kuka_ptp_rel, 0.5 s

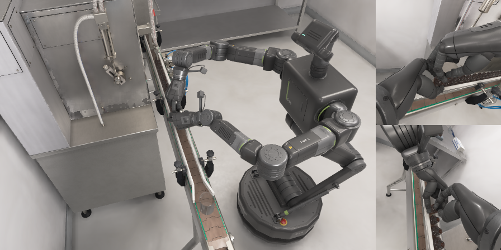R joints 96 39 -69 82 94 -74 -13, 584 -146 1012, 1 0 -100, 58 82 1, 2, tips -1 39 121, 21 44 118, 8 68 127, -10 43 56, -22 42 51. L joints 95 16 -92 85 -129 33 -70, 594 -149 975, 0 -81 -59, -100 0 0, 23, tips 13 -30 123, 24 -66 125, 6 -71 126, -10 -43 56, -22 -42 51. Torso joints 225. Camera 757 784 1884, -15 -68 -72, -97 26 -4

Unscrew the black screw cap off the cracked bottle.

R: PTP_REL {A1 0.65, A2 -6.27, A3 1.58, A4 -15.26, A5 10.15, A6 -8.49, A7 -27.36}
R: GRIP(1.5)
R: SET_thumb({thumb_x -10.1, thumb_y -14.9, thumb_z 4.3})
R: SET_index({index_x 0.4, index_y -4.0, index_z -1.3})
R: SET_middle({middle_x 0.1, middle_y 16.2, middle_z 7.1})
L: PTP_REL {A1 0.21, A2 0.03, A3 0.06, A4 0.07, A5 0.19, A6 0.11, A7 -0.08}
L: GRIP(8.7)
L: SET_thumb({thumb_x 0.8, thumb_y 0.9, thumb_z -0.2})
L: SET_index({index_x 0.0, index_y 0.9, index_z -1.2})
SET_torso({t1 -1.3})
